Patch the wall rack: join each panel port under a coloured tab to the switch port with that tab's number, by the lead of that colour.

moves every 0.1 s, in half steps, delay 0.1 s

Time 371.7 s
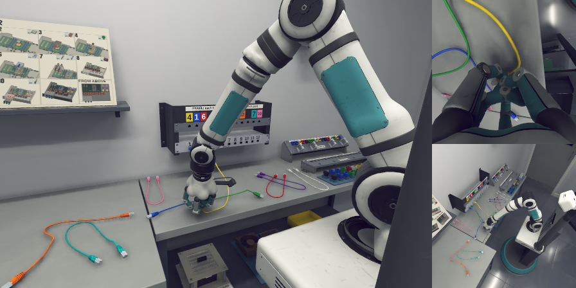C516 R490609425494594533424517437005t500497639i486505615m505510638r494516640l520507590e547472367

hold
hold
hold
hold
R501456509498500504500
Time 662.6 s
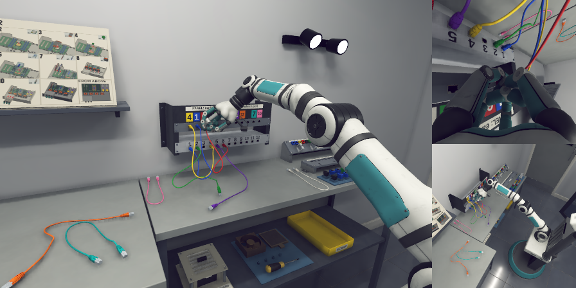C516 R493553481430571508432437462013t500504635i486505615m508518642r494520641l521507589e572527381

hold
R502500499
hold
Re500490500
R503498498e502476499
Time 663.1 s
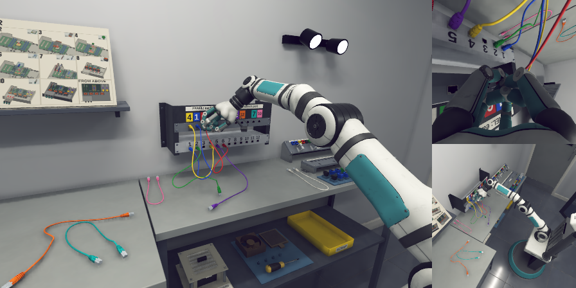C516 R493553481430571508432437462013t500504635i486505615m508518642r494520641l521507589e572527381

Re501468497
Re502466499
Re502462499
Re500460500
Re500460500
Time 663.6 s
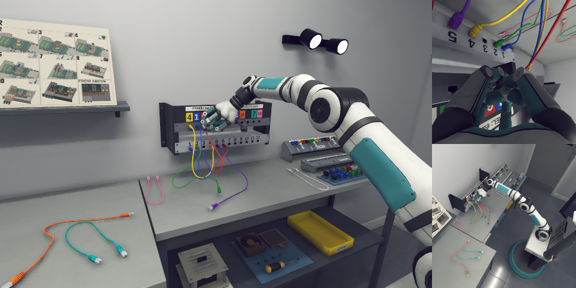C516 R493553481430571508433437462013t500504635i486505615m508517642r494520641l521507589e572518380

Re500460500
Re499462503
Re499464503
Re498466504
Re498466504
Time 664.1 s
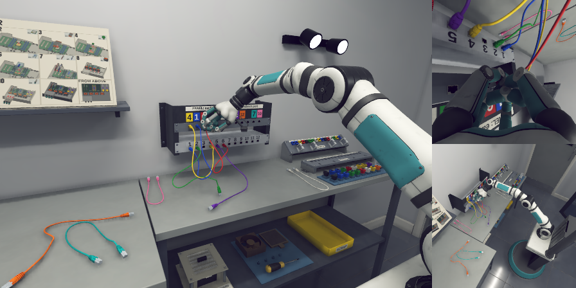C516 R493553481430571508433437462013t500504635i486505615m508518642r494520641l521507589e573506380

Re498470504
Re498478504
R503496498e498486504
Re498492504
hold
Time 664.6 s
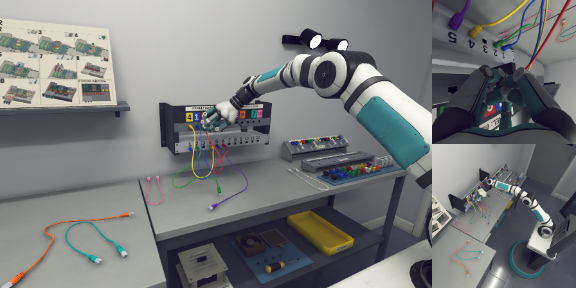C516 R493553481430571508432437462013t500504635i486505615m508518642r494520641l521507589e572498380

R502496499
hold
hold
R502496499503500486500
R503494501508498473500
R500494500509498470500
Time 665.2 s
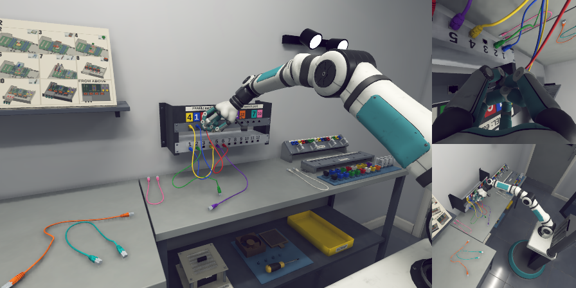C516 R494553481432573508430440461013t500504635i486505615m508517642r494520641l521507589e572498380

R500496500508500473500
R501498504505500482500
R501498504
R502498506
R501496504
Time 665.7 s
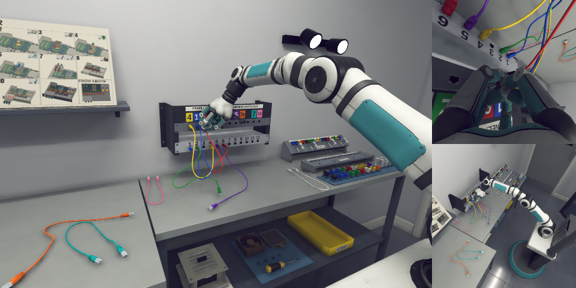C516 R493553482447584512421456458013t500504635i486505615m508518642r494520641l521507589e567502381

R502498503
R501498502
R500498500
R499500498
R501502497
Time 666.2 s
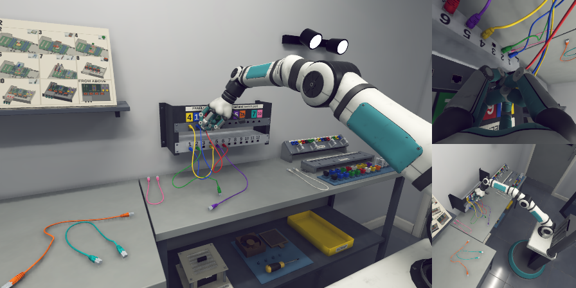C516 R493553483447584512421456458013t500504635i486505615m508517642r494520641l521507589e567504382

R501502497
R499500498
R498498497
R499498496
R499498496
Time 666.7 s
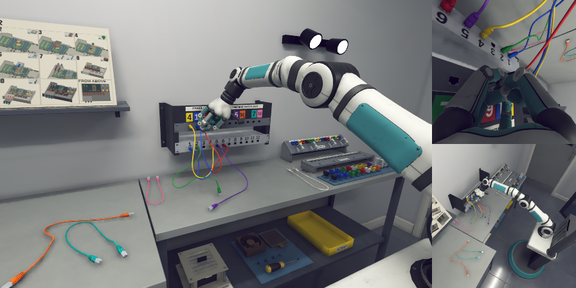C516 R492554483447584512421456458013t500504635i486505615m508517642r494520641l521507589e566504382

R498500497
hold
R499498498500496500500
R500498500
R501500502500494500500
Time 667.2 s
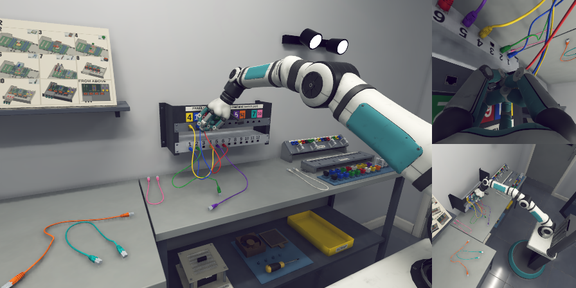C516 R491554483447584512421456457013t500504635i486505614m508518642r494520641l521507589e566505382

R503498501501494502500
R503498501501494502500
R503496501501494502500
R503498501501494502500
R503496501504496502500
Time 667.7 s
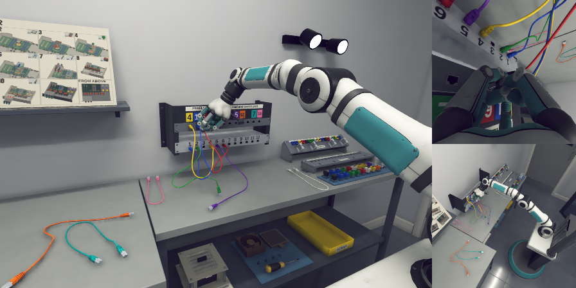C516 R491554483446584509424456453013t500504635i486505615m508517642r494519641l521507589e566507384

R504496502504496502500
R504496502502494503500
R504496502
R505494504502496503500
R507494503502494503500
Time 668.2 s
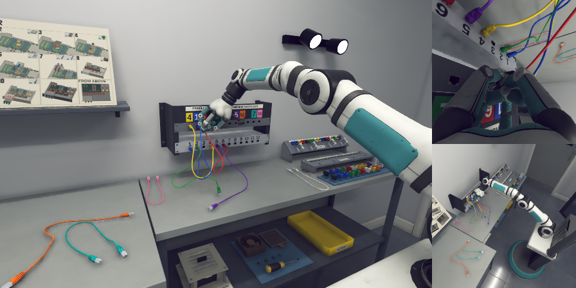C516 R492554484444583508426455449014t500504635i486505614m508518642r494520641l521507589e567508385

R505494504
R505494504503498501500
hold
R505492504501500502500
hold
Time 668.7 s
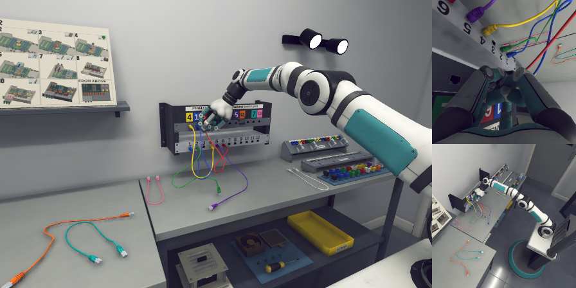C516 R492554484443582507429455446013t500504635i486505614m508518642r494520641l521507589e567509385

hold
hold
R504494502
R502496503
hold
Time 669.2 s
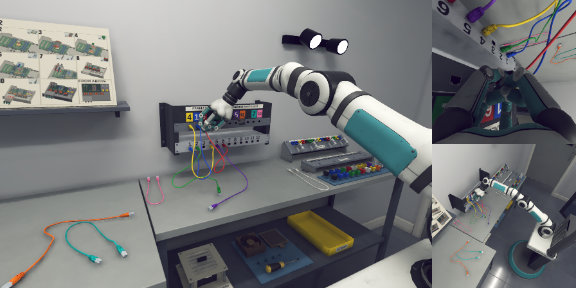C516 R492554484443582507429455446014t500504635i486505614m508518642r494520641l521507589e567509385

R501496502
hold
R501498502
R500498500
R500498500
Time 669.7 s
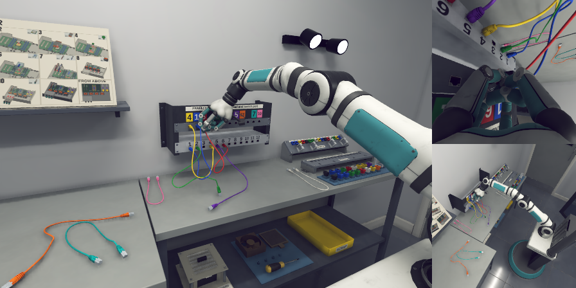C516 R492555484443582507429455446014t500505634i486505614m508518642r494520641l521508589e567509385

R500498500
R500500500
hold
hold
hold
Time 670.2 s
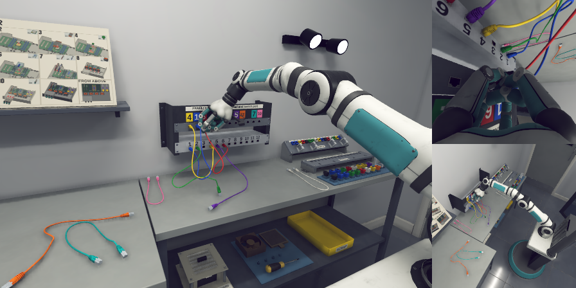C516 R492555484443582507429455446014t500504634i486505614m508518642r494520641l521507589e567509385

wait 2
R499496498
R501494497
R502494499
R502494499
R500492500
hold
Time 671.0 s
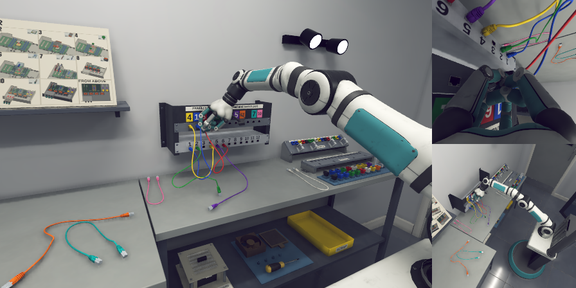C516 R492554484443582507429455446014t500505634i486505614m508518642r494520641l521507589e567508385

hold
hold
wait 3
R503492501
R503490501
R502490499
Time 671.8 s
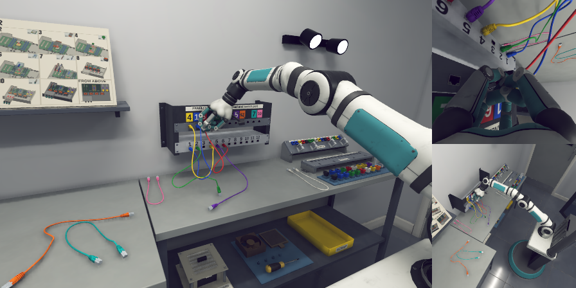C516 R492554484443582507429455446013t500504635i486505614m508518642r494520641l521507589e567509385

R502490499
R503490501
R503490501
R503490501
hold
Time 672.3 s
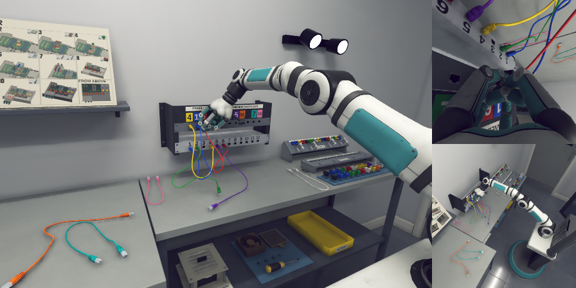C516 R492554484443582507429455446013t500504635i486505614m508518642r493520641l521507589e567508385

hold
hold
hold
R503492501
R502494499
R502496499
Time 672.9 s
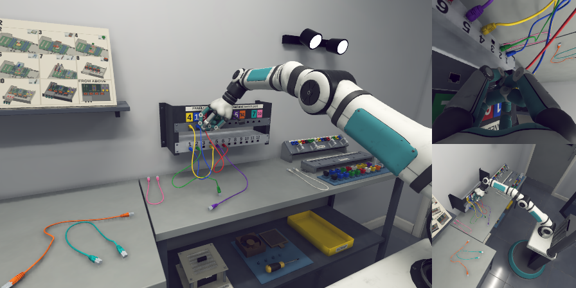C516 R492554483443582507429455446013t500504635i486505614m508518642r493519641l521507589e567508385

R502498496
hold
hold
R502498496
R502500496
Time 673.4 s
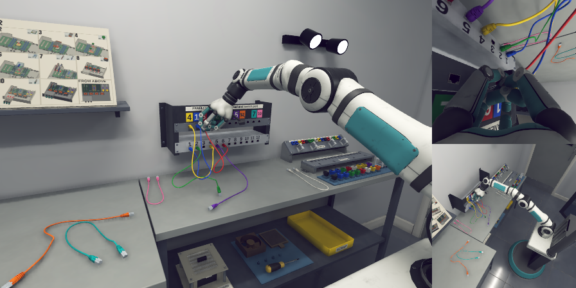C516 R492554483443582507429455446013t500504635i486505614m508518642r493519641l521507589e567507384

hold
R502500499
R502500499
R502502499
R502500499
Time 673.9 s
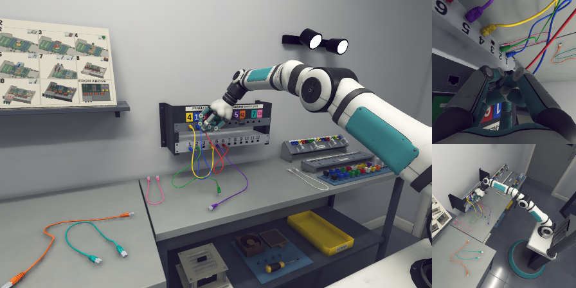C516 R492554483443582507429455446013t500504635i486505614m508518642r494520641l521507589e567507384

R500498500
hold
R501496502
hold
R499496503
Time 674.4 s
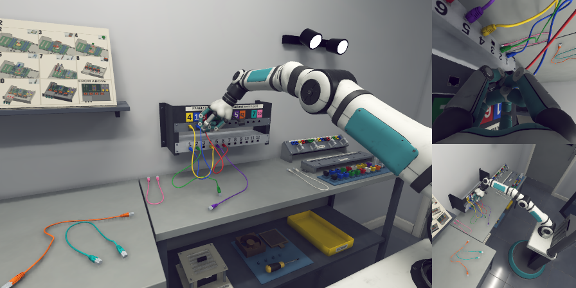C516 R492555484443582507429455446013t500504635i486505614m508518642r494520641l521507589e567508385

hold
hold
hold
hold
hold
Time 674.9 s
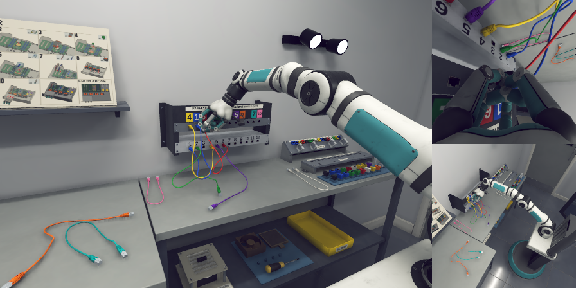C516 R492555484443582507429455446014t500505634i486505614m508518643r494520641l521507589e567509385

R501494502498496508500
R504496502497490517500
R505498504496488519500
R505496504496490519500
R504494502497494517500
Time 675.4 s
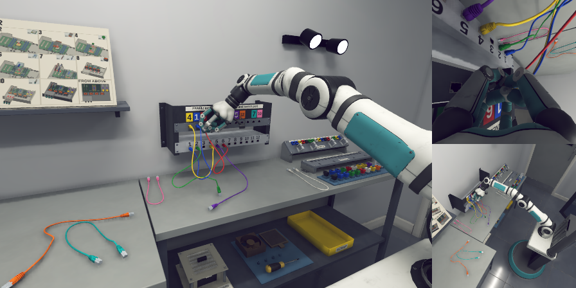C516 R492555484434575501438446443013t500504635i486505614m508517642r494520641l521507589e569511387

R506492501500496514500
R504490502502498513500
R504488502501498512500
R504488502501498512500
R502488503502500511500
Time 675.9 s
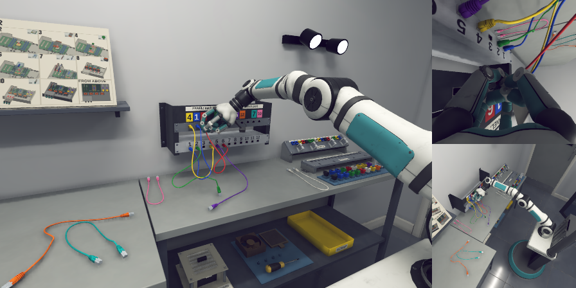C516 R492555484426567498446439441013t500504635i486505614m508517642r494520641l521507589e571512389

R503486505503500508500
R505484504502502506500
R504484507502502506500t500510490m497487494
R504484507503502508500m497487495
Rm497488496r502486493
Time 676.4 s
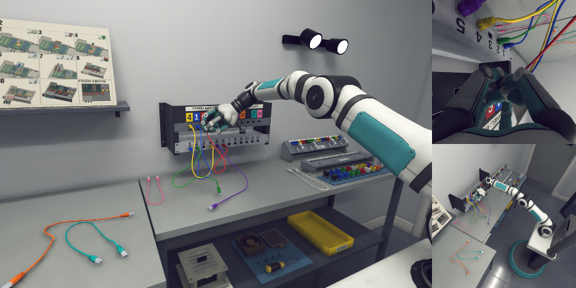C516 R492554484423563498450437441011t500503636i486505614m509516642r495519641l521507589e572511388

R502484506m497489496
Rm497490496r501488494
Rt500510491m497490496
hold
hold
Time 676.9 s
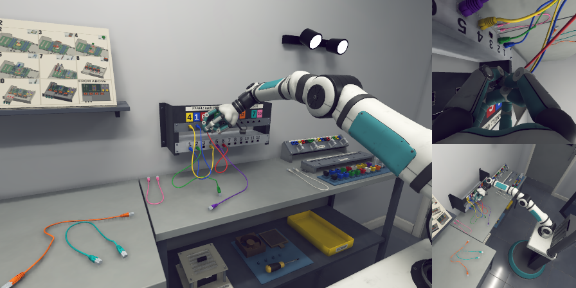C516 R493554484422562498451436441009t500502637i486505614m509515644r496518641l521507589e573511388

hold
hold
hold
hold
R498484501503504501500
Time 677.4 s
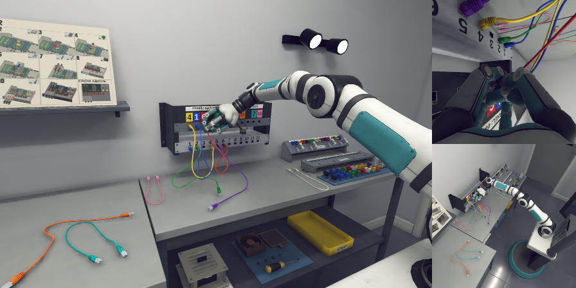C516 R493554484422562498451436441008t500501637i486505614m509514644r496517640l521507589e573511388

hold
R498482501501504502500
R499484503501504502500
R499484503501504502500
R498484501501504502500
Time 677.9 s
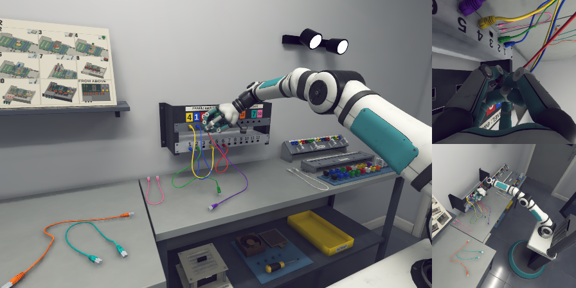C516 R493553484422563500449437442005t500500638i486505614m509513644r496515639l521507589e573508387

R497482502501504502500
R498482501502504503500
R499482503504504502500
R498484504503504501500
R498486504
